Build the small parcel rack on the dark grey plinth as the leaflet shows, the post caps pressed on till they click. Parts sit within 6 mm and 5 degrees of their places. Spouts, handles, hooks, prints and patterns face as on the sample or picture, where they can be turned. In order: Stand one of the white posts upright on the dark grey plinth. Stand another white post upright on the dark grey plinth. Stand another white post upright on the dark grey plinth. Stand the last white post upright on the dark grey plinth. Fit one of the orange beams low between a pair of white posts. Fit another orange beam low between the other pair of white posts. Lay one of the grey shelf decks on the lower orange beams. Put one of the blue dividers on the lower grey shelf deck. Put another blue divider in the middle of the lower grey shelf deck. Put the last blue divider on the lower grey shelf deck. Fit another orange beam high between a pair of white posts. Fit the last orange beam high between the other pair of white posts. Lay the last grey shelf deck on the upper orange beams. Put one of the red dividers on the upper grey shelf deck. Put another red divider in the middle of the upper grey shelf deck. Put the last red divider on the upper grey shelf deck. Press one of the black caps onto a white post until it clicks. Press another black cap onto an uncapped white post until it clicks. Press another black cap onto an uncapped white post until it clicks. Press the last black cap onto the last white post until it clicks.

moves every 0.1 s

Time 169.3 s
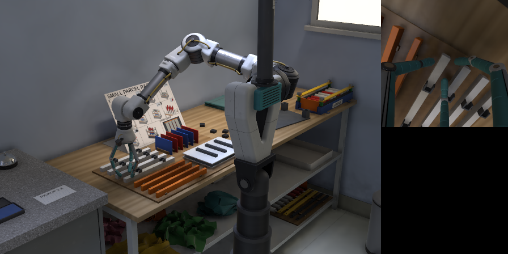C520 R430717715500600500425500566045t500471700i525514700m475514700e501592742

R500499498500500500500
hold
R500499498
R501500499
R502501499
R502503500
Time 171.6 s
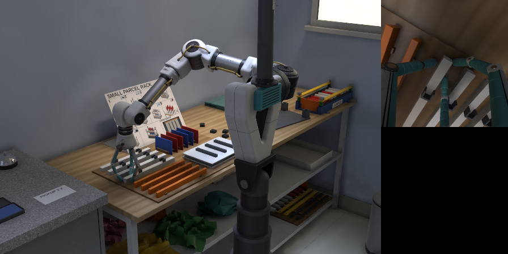C520 R430722715500600500425500566035t500476700i520512700m480512700e502599745

Rt500505500i495497500m505497500
Rt500505500i495497500m505497500
Rt500505500i495497500m505497500
Rt500501500i499499500m505497500
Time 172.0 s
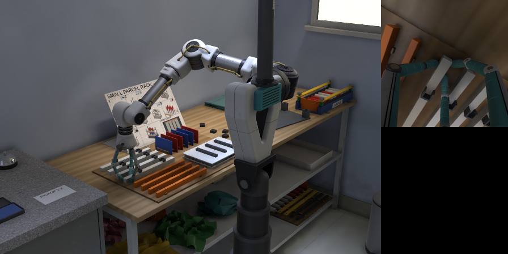C520 R430722715500600500425500566026t500480700i516510700m484510700e502598745

Rt500500499m506496499
Rm506496499
Rm506496499
Rt500501500m505496499
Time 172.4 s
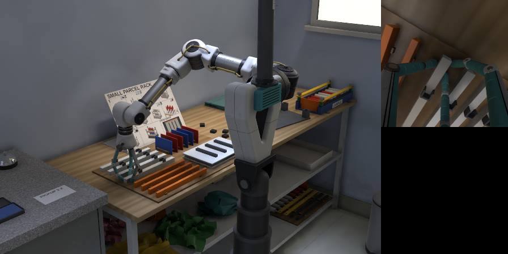C520 R430722715500600500425500566023t500478700i516509700m489508700e502598745

Rm505496500
Rt500501500m505496500
Rm505495499
Rm506495499
Rm506495499
Ri498499499m503497498
Rt500515495i483490493m517489491
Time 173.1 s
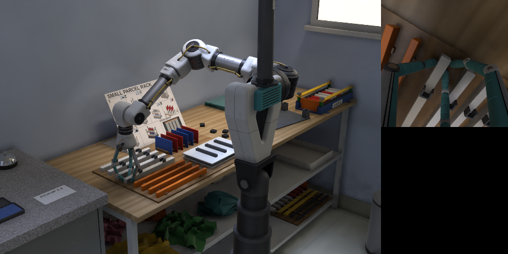C520 R430722715500600500425500566020t500477700i514508699m494506700e502598745

Rt500527490i469482485m530481482
Rt500535486i464479480m537475476
Ri470479483m533474478
Ri471479483
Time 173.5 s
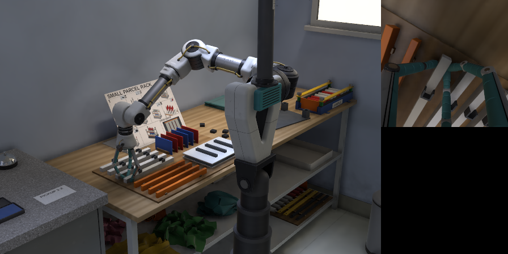C520 R430722715500600500425500566011t500480698i506506696m499506698e501599745

Rt500532487i469480482m532473478
hold
hold
hold
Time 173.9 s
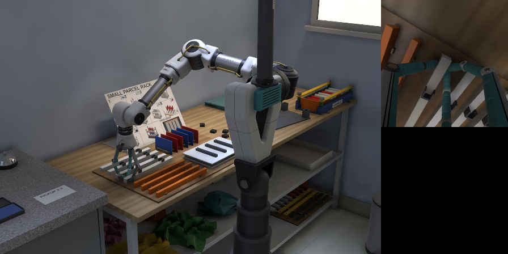C520 R430722715500600500425500566011t500480698i506506696m499506698e502599745

Rm531472478
R500498500
hold
hold
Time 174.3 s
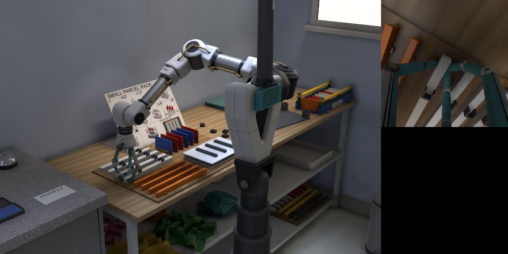C520 R430722715500600500425500566011t500480698i506506696m499506698e502599745

Rm530471478
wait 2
R501492499
R502484500
R503468502i469480482m529470478e507480504
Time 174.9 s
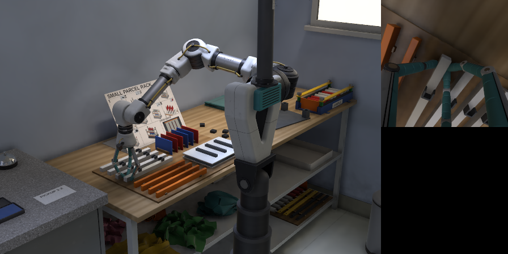C520 R430720716500600500425500566011t500480698i506506696m499506698e502597745

R505454503e511470505
R507442506501500498500e515463505
R510437509502500497500
R513435513504501496500
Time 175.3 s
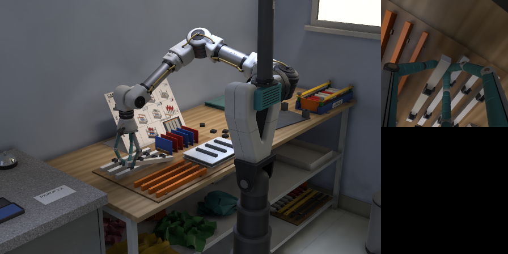C520 R433703718501600501425500566010t500479698i506506696m499506698e507586747

R515436515506500495500m534475477
R518437518507500493500e515465497
R520438520508500492500e513466494
R522440523510500490500e512468491
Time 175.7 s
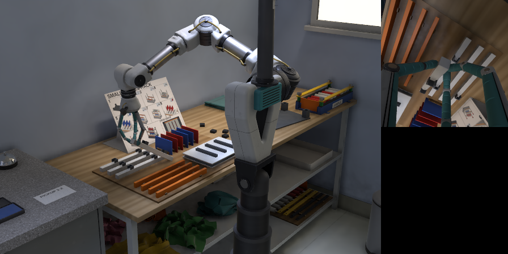C520 R439683725507599508425500567010t500480698i505506696m499506698e513573747

R524442524512500489500e508471488
R525445525514500487500e506474485
R524445525515500486500e503476482
R522443522515500486500e500477478
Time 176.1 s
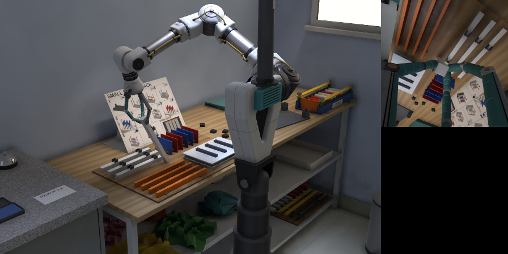C520 R448664735520596522425500566010t500480698i505506696m499506698e517563743

R518440519515500487500e499478476
R515438515513500488500e500479477
R516439514510500491500e506480484
R524449522502500498500e527478507
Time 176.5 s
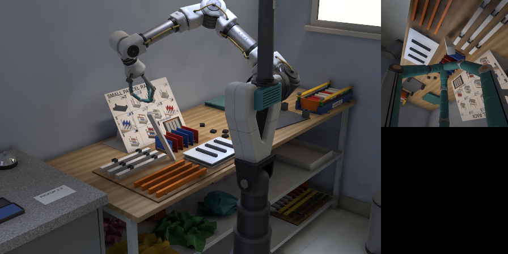C520 R454643742532588535425500566000t500493694i506499695m500500697e518555736

R535462533495500505500t500519493i468487484m534481479e551480532
R542477541489501510500t500489506i504508505m497502503e568486549
R533489531490501509500t500492506i502506505m498501503
Rt500496504i500505503
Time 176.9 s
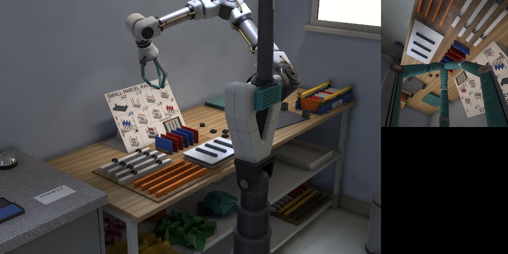C520 R465633753525593528426500567004t500486699i508503699m497501699e537549748

Rt500503501i496499501
Rt500505500i495498500
Rt500505500i495497500
Rt500505500
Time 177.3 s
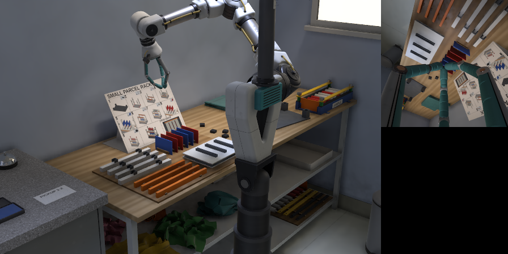C520 R466633754524594526426500567001t500490700i506503700m496501700e538549749

R501499499t500506500i496498499
Rt500506500m502500499
R500500498i497499499m502500499
R496505494499500501500t500496499i504502499m495503499
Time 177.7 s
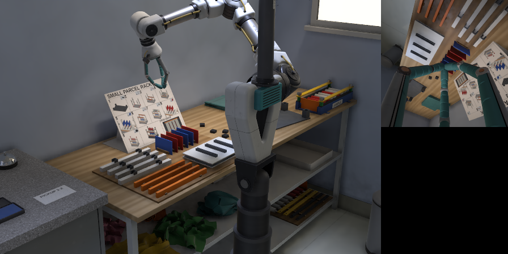C520 R466634754524594526426500567000t500494701i505504701m495503701e538549750

R491514489t500484499i514508499m485508499
R484527481497500503500t500478499i519510499m481511499
R478539475496500504500
R473547470495500505500i507504500m493504500e475520500
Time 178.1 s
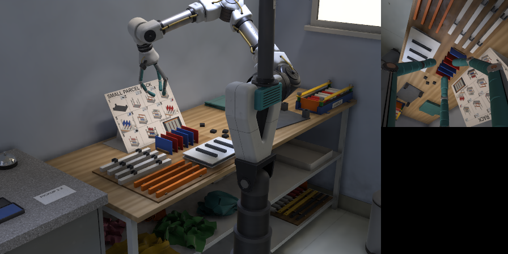C520 R463639750522595524426500567036t500475700i521512700m479512699e534552750

R471552467494500505500e472523499
R471553466494501506500e472525499
R471555466494501506500e472528499
R471555467494501506500e472530499
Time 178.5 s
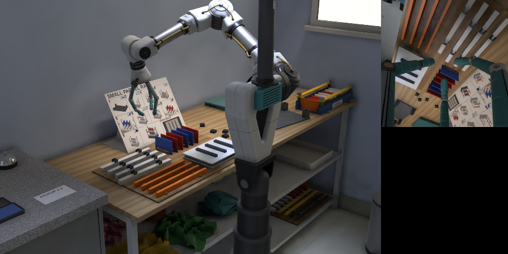C520 R451660738516597517426500568044t500471699i525514700m475514699e524560749

R471556467494500506500e472532498
R471555467494500506500e473533497
R472556468494500506500e473534495
R472556468494500506500e473537494
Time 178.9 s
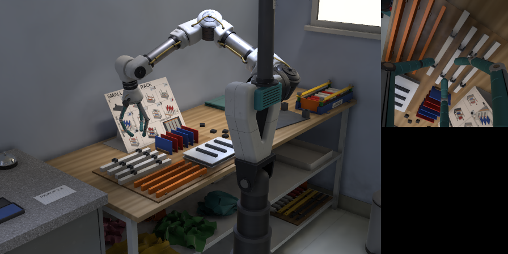C520 R441679727510599510426501568044t500471699i525514700m475514699e514571747

R472557468494500506500e474539493
R473558469494500506500e475539491
R475558471495501506500e476542491
R478557474496501506500e477542490
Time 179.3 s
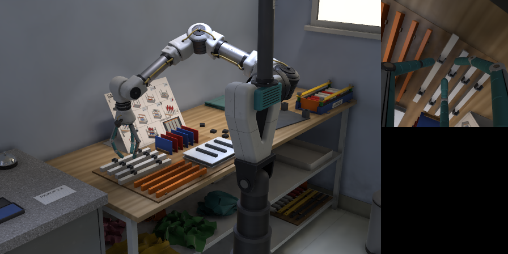C520 R431699717504600503427501568044t500471699i525514700m475514699e505584744

R481553479496500505500e481540491
R488543486
R495530492
R499515497
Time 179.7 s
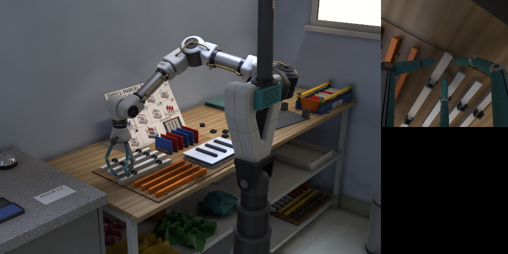C520 R426715711501600500427501568044t500471699i525514700m475514699e500595741

hold
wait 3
R500499499
hold
R499499498
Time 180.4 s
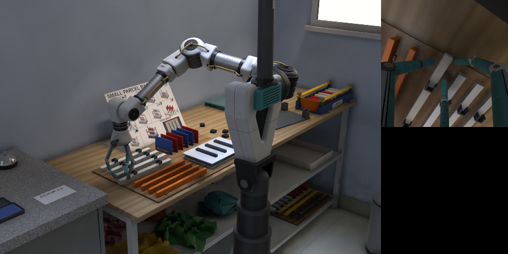C520 R426716711500600500427500568044t500471699i525514700m475514699e500596741

hold
hold
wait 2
R500501499
R499502500501501500500
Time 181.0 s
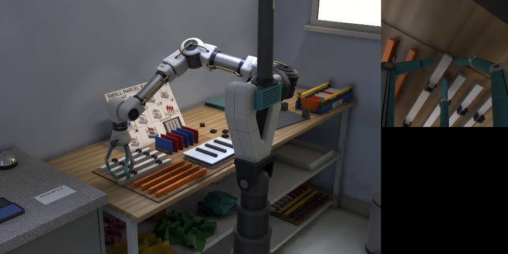C520 R426716711500600500427500568044t500471699i525514700m475514699e499596741

R499504500
R499504500
R500505500500501500500
R500505499
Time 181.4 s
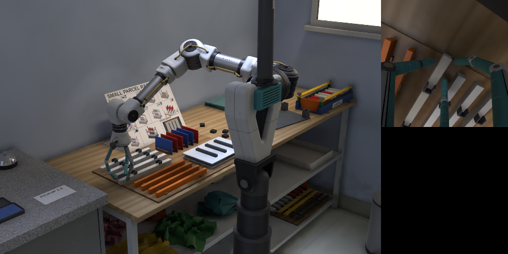C520 R425718711500600500427500569044t500471699i525514700m475514699e499598740

R500506499
R500506498
R500506498
R501506499
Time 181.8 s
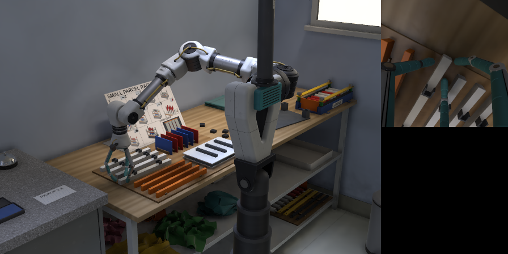C520 R425721711500600500428500569044t500471699i525514700m475514699e498599740

R501505499
hold
R500502499
hold
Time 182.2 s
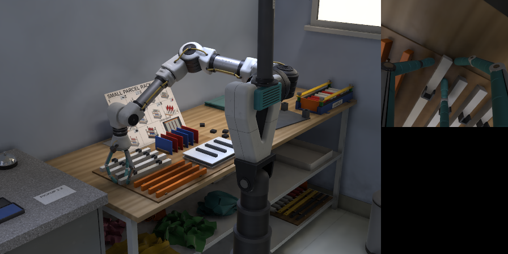C520 R426722711500600500428500569044t500471699i525514700m475514699e498600740

R500500499
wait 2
Rt500504500i496498500m503498500
Rt500505500i495497500m504498500
Rt500505500m504498500
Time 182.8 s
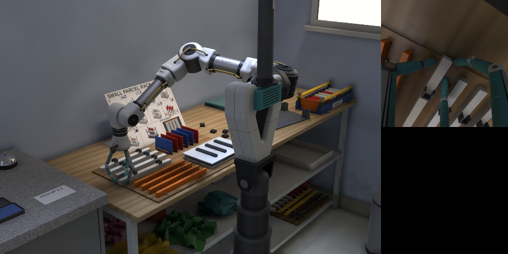C520 R425722711500600500428500569040t500474699i523513700m477513699e498601740

Rt500505500i495497500m504498500
Rt500505500i495497500m504498500
Rt500505500i499500500m504498500
Rt500500501m504497500
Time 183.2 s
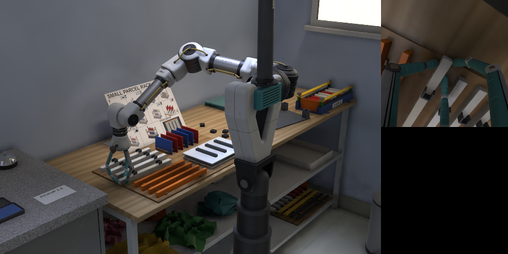C520 R425722711500600500428500569029t500480700i520511700m482511700e498601740

Rt500502499i495497498m502498499
Rt500515494i479488492m517489493
Rt500525490i469482487m528483487
Rt500524491i478484490m524484489
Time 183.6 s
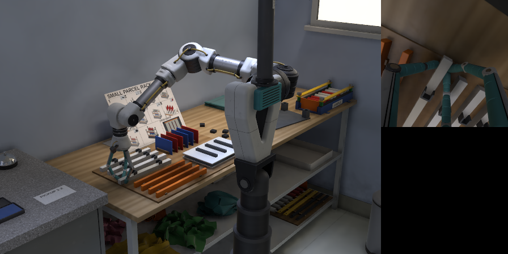C520 R425722712500600500428500569013t500482698i504509696m495509696e498601740

Rt500526491i489483494m513483493
Ri492482494m510482493
Rt500526490i492481494m509481493
Ri492480494m509480493
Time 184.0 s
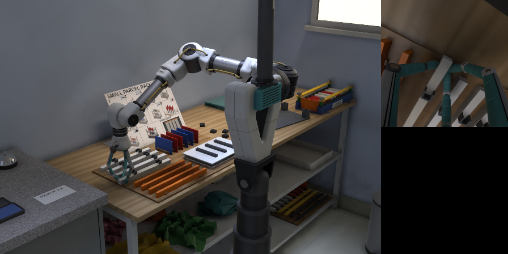C520 R425722712500600500428500569013t500482698i505509696m495509696e498601740

Rt500527490i493480494m508480494
hold
R501494499t500527490i494479494m506479494
R501487499
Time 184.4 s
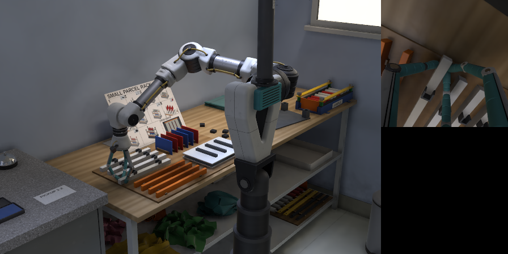C520 R425722711500600500428500569013t500482699i505508696m495508696e498601740

R502473501t500526491i496479495m505478494e505483503
R504459502501500500500e509473505
R507445505502500499500t500527489i496479494m505478493e513464506
R509437508502500498500t500532487i493477492m508476491e514461505
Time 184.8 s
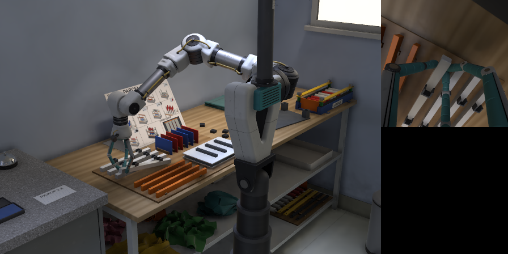C520 R427708713500600501428499569012t500480699i505506696m494507697e501592742

R512435511503500496500t500535485i490475491m512474489
R515435513505500495500t500536485i489474490m514473488
R518437516507500493500t500535486i472481483m528481482
R521438519508500492500i473481484m528481483e514466497
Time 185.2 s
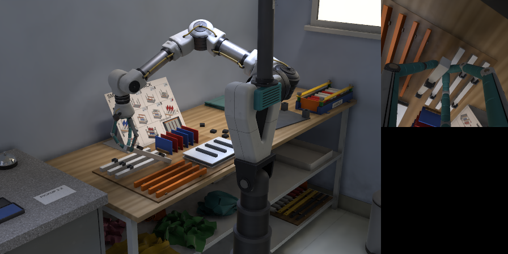C520 R432687719505600507428499569011t500481698i503508695m495507696e507579743

R523440521509500490500e512468493
R524442523511500489500t500533487e510470490
R525444524513500487500e507473486
R525445525514500486500e505475483
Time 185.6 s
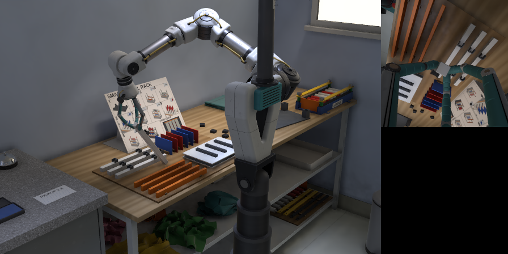C520 R441667728517597519427500569011t500481698i502508695m495508696e511568741

R523444522515501486500e501478479
R520441518515501486500e499480476
R517438515513501487500e499481477
R515437513511500489500e502481480
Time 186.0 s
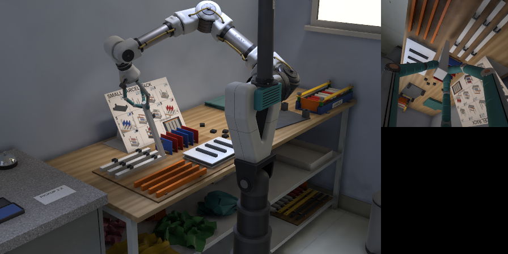C520 R449647736531589533428500569011t500481698i502508695m496508696e512559734

R522444520505500495500e520477500
R532458529497500503500t500522491i473484485m529485484e543476527
R541473539490500510500e564479550
R542485541487500513500t500491505i507503505m496504504e570488556
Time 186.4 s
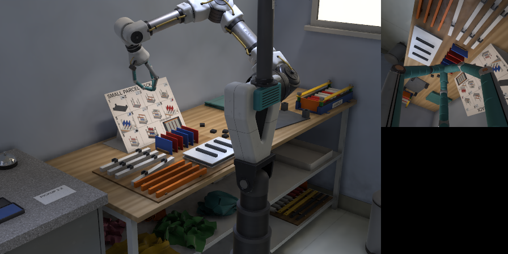C520 R459634746528591530428499569000t500495695i502502694m495501696e525551740

R530494528490500509500t500493505i506502505m498503504e550496539
Rt500496504i504501504m499502503
R502499500498500501500t500502501i499499501m502499501
R497499496t500504500i497498500m504498500
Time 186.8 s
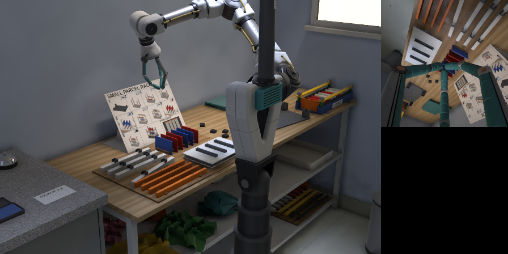C520 R464633751522595523428500569002t500491699i506503699m494503699e537550749

Rt500505500i496498500m504498500
Rt500504500i496498500
R501499499t500505500
R500500499t500504498i495497497m506497497
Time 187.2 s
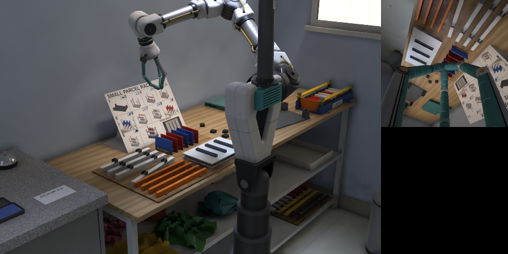C520 R464634751522595523428500569000t500494700i505503700m495503700e537550749

R498504497t500498499i500500498m501499498
R493510494499500501500t500487500i511506500m490506500
R486522490498500502500t500479500i518511500m481511500
R478534485496499504500t500482500i517510500m482511500
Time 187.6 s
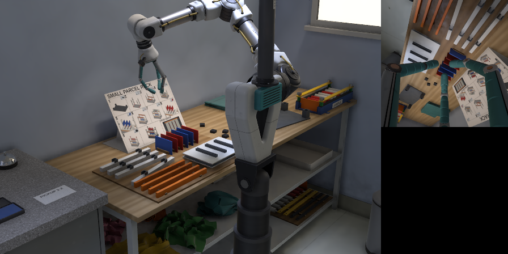C520 R461638749521595522428500569032t500476699i519511699m481511700e535551750

R472545482495499505500e477522503
R469552480495499505500e474525502
R468555479495499505500m499500500e472528501
R468555478495499505500e472531502
